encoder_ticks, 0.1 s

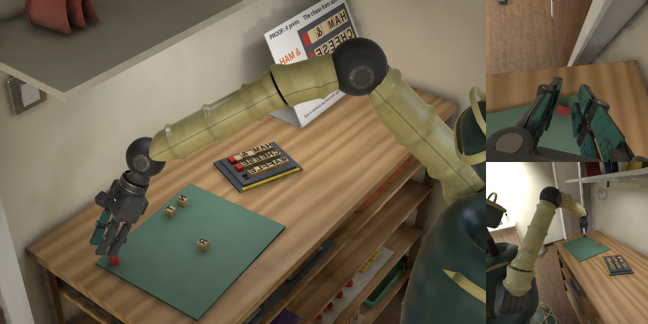R joints 142 -14 28 80 14 -35 140, 823 264 81, 26 43 -87, 86 -52 0, 26. Torso joints 367. Base. Camera -11 1078 1150, 41 -69 -60, -86 -51 0
3664,1885,2367,2961,2207,1655,3646,26,367,0,0,2048

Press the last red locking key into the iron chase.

3665,1887,2367,2963,2207,1657,3645,26,366,0,0,2048
